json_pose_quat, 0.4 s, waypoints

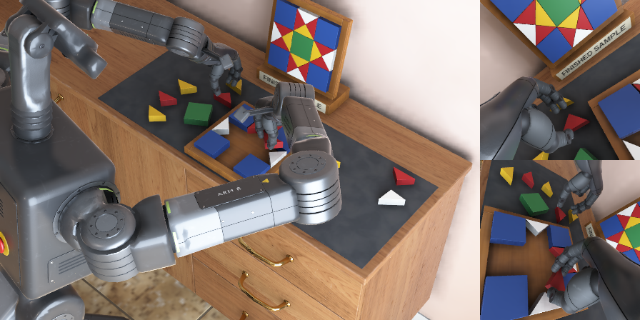R 568 -8 55, 0 0 -100, 37 93 0, 24, tips 15 25 124, 24 64 125, 6 66 125, -10 41 59, -22 40 54. L 605 193 52, 0 0 -100, -98 -19 0, 33, tips 15 -23 125, 23 -71 125, 6 -71 125, -10 -40 66, -22 -39 60. Camera -265 -959 1292, 43 54 -72, 78 -63 0
{"right": {"position": [0.568, -0.008, 0.055], "rotation": [0.001, 0.187, 0.982, 0.001], "gripper": 0.024, "thumb": [0.015, 0.025, 0.124], "index": [0.024, 0.064, 0.125], "middle": [0.006, 0.066, 0.125], "ring": [-0.010, 0.041, 0.059], "little": [-0.022, 0.040, 0.054]}, "left": {"position": [0.605, 0.193, 0.052], "rotation": [0.001, -0.771, 0.637, 0.000], "gripper": 0.033, "thumb": [0.015, -0.023, 0.125], "index": [0.023, -0.071, 0.125], "middle": [0.006, -0.071, 0.125], "ring": [-0.010, -0.040, 0.066], "little": [-0.022, -0.039, 0.060]}}

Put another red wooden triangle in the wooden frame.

{"right": {"position": [0.569, -0.010, 0.055], "gripper": 0.010, "thumb": [0.015, 0.031, 0.123], "index": [0.023, 0.061, 0.125], "middle": [0.006, 0.062, 0.124], "little": [-0.021, 0.040, 0.054]}, "left": {"rotation": [0.002, -0.771, 0.637, -0.001], "index": [0.024, -0.071, 0.125], "ring": [-0.010, -0.040, 0.067], "little": [-0.021, -0.039, 0.060]}}
